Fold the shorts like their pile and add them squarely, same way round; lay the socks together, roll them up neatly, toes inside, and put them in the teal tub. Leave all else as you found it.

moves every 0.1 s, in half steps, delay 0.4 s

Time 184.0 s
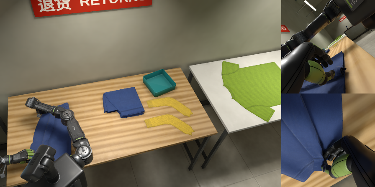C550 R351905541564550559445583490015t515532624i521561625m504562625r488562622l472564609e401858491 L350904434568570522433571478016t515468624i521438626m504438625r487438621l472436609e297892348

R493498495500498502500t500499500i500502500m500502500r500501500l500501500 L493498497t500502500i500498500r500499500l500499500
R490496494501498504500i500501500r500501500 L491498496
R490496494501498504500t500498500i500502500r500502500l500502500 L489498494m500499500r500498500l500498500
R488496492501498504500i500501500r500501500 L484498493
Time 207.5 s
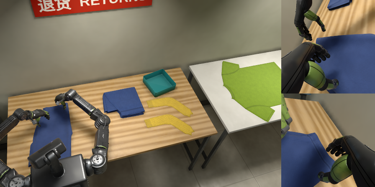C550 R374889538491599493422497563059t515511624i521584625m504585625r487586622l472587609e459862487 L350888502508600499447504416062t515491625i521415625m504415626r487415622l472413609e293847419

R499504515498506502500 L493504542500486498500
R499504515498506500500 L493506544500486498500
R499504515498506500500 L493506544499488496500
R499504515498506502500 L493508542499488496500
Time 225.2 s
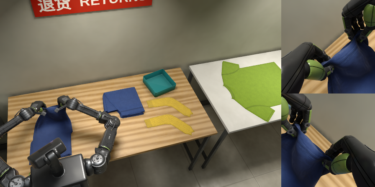C550 R380872524475596513442475577000t519544623i522558626m504553624r487550622l473551609e476862485 L351872515513596526499527404000t519455623i521440627m503444625r488450621l473448609e295839421

Lt498488495i499515495m500505498 B448501500
R503494493 Lt499485493i499516494m500506497 B442501501
Lt499482492i499518494 B439501501
Lt500479489i498520492m501507496 B439500500
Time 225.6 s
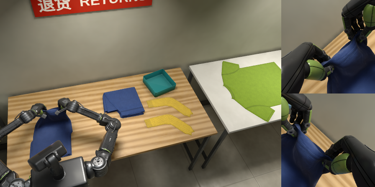C550 R383873517475596513442475577000t519544623i522558626m504553624r487550622l473551609e478862479 L354873508513596526499526403000t519455623i521440627m504444625r488450621l473448609e297839414

Lt500476488i498522491m501508496 B443500500
Lt501474486i498523491r500501500 B449500500
Lm501508496 B458501500
B470501500
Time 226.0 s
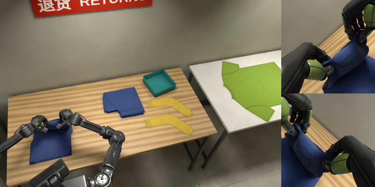C550 R391872491475596513442474577000t519544623i522558626m504553624r487550622l473551609e486862456 L362872482512596526499527404000t519455623i522440627m503444625r488450621l473448609e304839391

B484500501
Lm501508496
hold
hold
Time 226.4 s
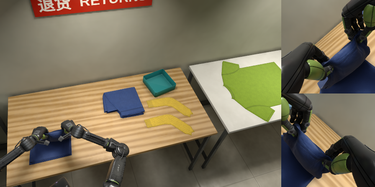C550 R398872471475596513442474577000t519544623i522558626m504553624r487550622l473551609e493862434 L369872461512596527499527404000t517455623i517440627m503445625r488450621l473448609e312839370

hold
hold
hold
hold
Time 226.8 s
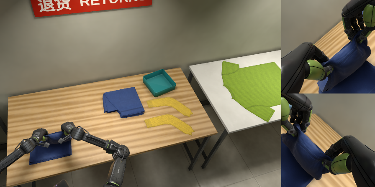C550 R398873470475596513442475577000t519544623i522558626m504553624r487550622l473551609e494862430 L369873460513596526499526404000t517455623i517440627m503445625r488450621l473448609e313839365

hold
hold
hold
hold
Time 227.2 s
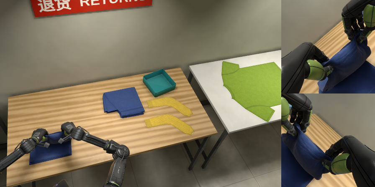C550 R398872469475596513442474577000t519544623i522558626m504553624r487550622l473551609e494862430 L369872460512596526499527404000t517455623i517440627m503445625r488450621l473448609e313839365

hold
R503502493502500502500 L503502493502500500500
R506508489 L506506489504500501500
R507512484504500501500 L507510484
R509512484506500501500 L508512482504500501500
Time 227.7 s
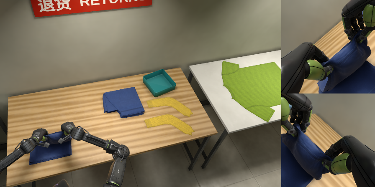C550 R398872469475596513442475577000t519544623i522558626m504553624r487550622l473551609e494862430 L369872460513596526499527404000t517455623i517440627m503445625r488450621l473448609e313839365

R509514484506500501500 L508514482505500503500
R508516480505500503500 L508516482505500503500
R508518480505500503500 L508518480506500501500
R508518480507500503500 L508518480506500501500
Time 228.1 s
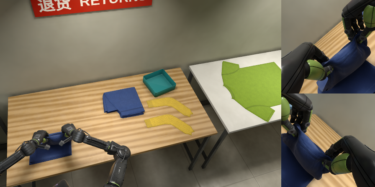C550 R399874467474595516442472576000t519544623i522558626m504553624r487550622l473551609e496864430 L370874458512595528499529404000t517455623i517440627m503445625r488450621l473448609e312841364

R509520476509500502500 L509518477507500503500
R511522475507500503500 L509522477507500503500
R509524476507500503500 L509522477509500502500
R509524476509500502500 L511524475509500502500
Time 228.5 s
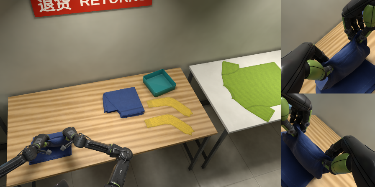C550 R400879463473594520443468575000t519544623i522558626m504553624r487550622l473551609e499867428 L372879454511594533498533406000t517455622i517440627m503445625r488450621l473448609e310843363

R509524476509500502500 L511524475509500502500
R509524476509500502500 L509524476509500504500e494518493
R509526476511500504500 L509526476509500504500
R511526475511500504500 L509526476509500504500
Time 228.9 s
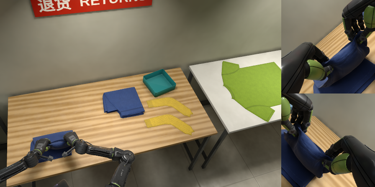C550 R402884459471592525443462573000t519544623i522558626m504553624r487550622l473551609e503872426 L374884450509592538498538408000t517455622i517440627m503445625r488450621l473448609e309848361

R509526476509500504500 L509526476511500502500
R509526477509500504500 L509524476511500502500
R509526477511500502500e515518484 L507524478509500504500
R507526478511500502500e513518485 L508524480509500504500
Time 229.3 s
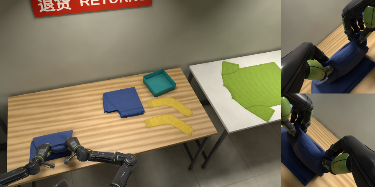C550 R404890454469589532445455570000t519544623i522558626m504553624r487550622l473551609e507877423 L376890445506589544496545411000t517454622i517440627m503445625r488450621l473448609e308853359

R508524480509500504500e513522483 L508524480511500502500
R508524480509500504500e510524481 L508524480511500502500
R506522482511500502500 L506522482511500504500
R507520484511500502500 L507520484511500504500
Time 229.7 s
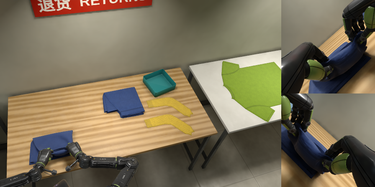C550 R406895450467586538446450567000t519544623i522558626m504553624r487550622l473551609e511882419 L377895441504586550495550414000t517454622i517440627m503445625r488450621l473448609e307859358

R507520484509500504500 L505518485509500502500
R505518485509500504500 L505516487509500502500
R504514489509500502500 L505514487509500502500
R504512491507500503500 L504512489507500503500
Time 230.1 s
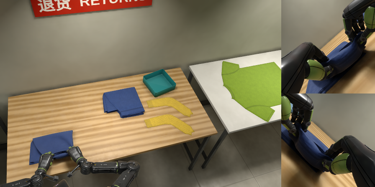C550 R407901446465582545447443562000t519544623i522558626m504553624r488550622l473551609e513887415 L379901437502582558494558419000t517454622i517440627m503445625r488450621l473448609e307866356

R503508493504500501500 L503506493
hold
hold
L500498498
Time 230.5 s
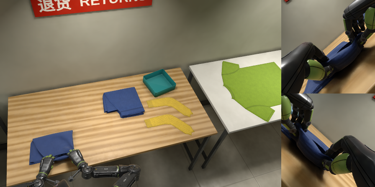C550 R408904444463578551449437558000t519544623i522558626m504553624r488550622l473551609e515892412 L380904434501578563492563423000t517454622i517440627m503445625r488450621l473448609e307872354

L500498498502500500500
hold
hold
hold
hold
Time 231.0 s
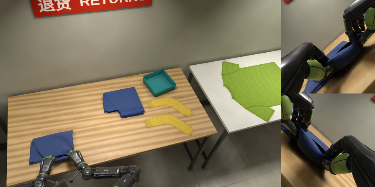C550 R408905443462577552449436558000t519544623i522558626m504553624r488550622l473551609e516893410 L380905434500577564492563423000t517454622i517440627m503445625r488450621l473448609e308873354

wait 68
R500498500498500498500 L502498498498498500500t502475487
Rt498506498i499491497m500500499r500502500l500503500 L502498498496498501500t501483492i503519493m501505498r500498500l499498500e502490510
R502498498496502499500t497497500i499497498m500504500r500507500l500505500 L502498498494500499500t499499498i504509496m501500499r500493500l500495500
R501498496495502497500t496490501i499502499m500507501l499510500 L502498498494500499500t497511501i503501498m501495500r500490500l500493500
R500496498495502497500t497488501i500505499m500508501r500510500l500508500 L502496498496498501500t496514502i502498499m501493500r500489500l500491500
R500496498495500497500t498489501i500507500m500506501r500508500l500506500 L502496498496498501500t496513502i501496499m500493500l500492500
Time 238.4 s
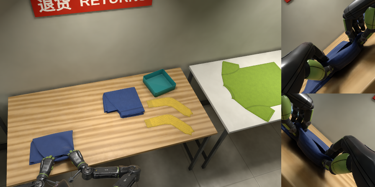C550 R408905443463578551448437558000t519544623i522558626m504553624r488550622l473551609e515893411 L380905434500577563493563423000t517454622i517440627m503445625r488450621l473448609e308873354

R500496498497500497500i500506500m500505500r500508500l500507500 L502498498494498499500t498511501i500494500m500494500r500494500l500493500
R500498498497502497500t500495500i500505500m500505500r500507500l500508500 L502498498494498499500t500506500i500494500m500495500r500495500l500493500
R500498498495502497500i500504500m500504500 L502498498494498499500r500495500l500494500
R502496498493500497500t500495500i500505500m500505500r500505500l500506500 L502496498494500499500t501503500i500495500m500495500r500494500l500493500
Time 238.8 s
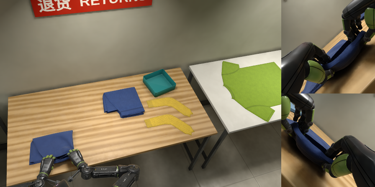C550 R408905443465580548448440561012t515533624i521560625m504561625r488559622l472561609e514892412 L380905434499580560493560420012t516466624i521440625m504439625r488439621l472439609e308871356

R502496500491500496500i500504500m500504500r500504500 L500496500492500500500i500496500
R500496500489500494500t500495500i500505500m500505500r500505500l500505500 L500496500487500499500t500505500i500495500m500495500r500495500l500495500
R500496500487500495500t500496500i500504500m500505500r500504500l500504500 L500496500485500497500i500496500m500496500
R500496500487500495500t501495500i500505500m500505500r500505500l500505500 L500496498485502495500t500505500i500495500m500495500r500495500l500495500
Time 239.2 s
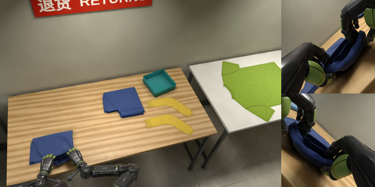C550 R408905443468583546447444563024t515527624i521566625m504566625r488567622l472569609e513892413 L380905433499583556495556417026t515474624i521433625m504434625r488433621l472431609e308870357

R500496498487500495500t500495500i500505500m500505500r500505500l500505500e493480514 L500496498485502495500t500504500i500496500m500495500r500496500l500496500
R500494498487500495500t500494500i500505500m500505500r500505500l500505500 L500496500485500497500t500505500i500495500m500495500r500495500l500495500
R500496500486498493500t500495500i500505500m500505500r500505500l500505500 L502496500485500497500t500505500i500495500m500496500r500496500l500496500
R500498500486498493500t500495500i500505500m500505500r500505500l500505500 L502496500485500497500t500505500i500495500m500495500r500495500l500495500
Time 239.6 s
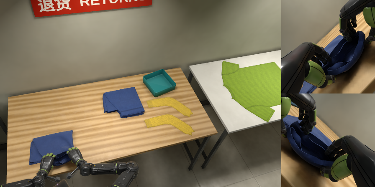C550 R408905443470587539445451567034t515522624i521571625m504572625r488572622l472574610e512889415 L380905433500587549495549413035t515478624i521428625m504428625r487427621l472425609e308867358

R500496500487500495500t500495500i500505500m500504500r500505500l500504500 L500496500487500497500t500505500i500495500m500495500r500495500l500495500
R500494500485500495500t500495500i500505500m500504500r500505500l500504500 L498496500487500497500t500505500i500495500m500495500r500495500l500495500
R500494500487500495500t500495500i500505500m500504500r500505500l501503500 L500496498485502497500t500505500i500495500m500496500r500495500l500496500e501476506
R502496500487500495500t500495500i500505500m500505500r500505500l501504500 L500494498485502497500t500505500i500495500m500496500r500495500l500497500
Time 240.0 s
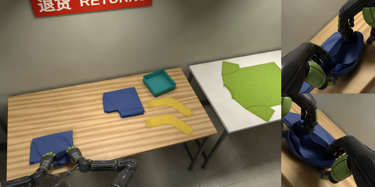C550 R408905443475593528442462572048t515515624i521578625m504579625r487579622l472581610e511885418 L380905433504593537496537407048t515484624i521422625m504422625r487421621l472419609e308863359

R502496500486500493500t500495500i500505500m500505500r500505500l500504499 L500494500485500497500t500505500i500495500m500495500r500495500l501497499
R500494500486500493500t501495500i500504500m500505500r500504500l500503499 L500496500485500497500t500505500i500496500m500495500r500496500l501497499
R500494500487498495500t501495500i500504500m500505500r500504500l500505498 L500496500485500497500t500505500i500496500m500495500r500496500l500496499
R500496500487498495500t500495500i500504500m500505500r500504500l500505498 L500494500485502497500t500505500i500495500m500495500r500495500l500495498
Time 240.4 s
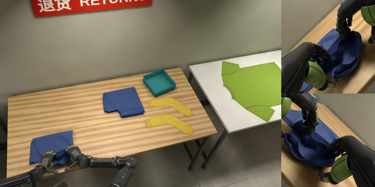C550 R408905442479596518441473576060t515509624i521584625m504584625r487585622l472587610e509883420 L380905433506596527496527404060t515490624i521416625m504416625r487415621l472413609e308859360

R500496500487500495500t500495500i500505500m500505500r500505500l500505498 L500494500485502497500t500505500i500495500m500495500r500495500l500496498
R500494500487500495500l500503499 L500496500487500497500l500497499
hold
R500498498498500498500l500499500 L502498498498500498500
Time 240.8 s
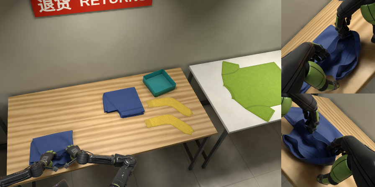C550 R409904442483598507439484578071t515503624i521590625m504590625r487591622l472592608e507880422 L380904433509598515497516401072t515497625i521410625m504410625r487409621l472408608e309856361

Rl500499500
L500496498
Rl500501500
hold
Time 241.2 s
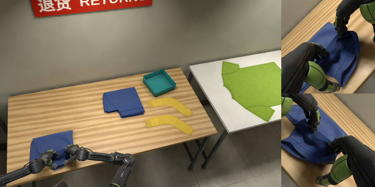C550 R409904442486599500438492578080t515499624i521594625m504594625r487595622l472596607e505878423 L380904433511599508497508400080t515501624i521406625m504406625r487405621l472405607e310854362

hold
hold
hold
hold
hold
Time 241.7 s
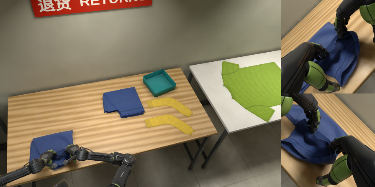C550 R409904442487599500439492578080t515499624i521594625m504594625r487595622l472596607e505878423 L380904433511599508497508400080t515501624i521406625m504406625r487405621l472404607e309854362

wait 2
R502490498498500500500 L502490498
R503480495 L501482496498500500500
R503476495498500498500 L501476496496500499500
R503476495496500499500 L501474496
R502474498496500499500 L499476496496500499500e497480497
R500474500496500499500e493480508 L500476498495500497500
R498480502493500497500 L497480503491500498500
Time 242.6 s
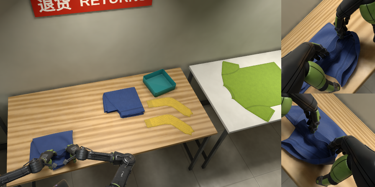C550 R409902442486599499439492579080t515499624i521594625m504594625r487595622l472596607e505878424 L380902432511599507497507400080t515501624i521406625m504406625r487405621l472404607e309853362

R498482511491500496500 L494482510489500498500
R496488519487500495500 L492488518487500497500
R492486530487500495500 L487484527487500497500
R489488535487500495500 L484488532487500497500
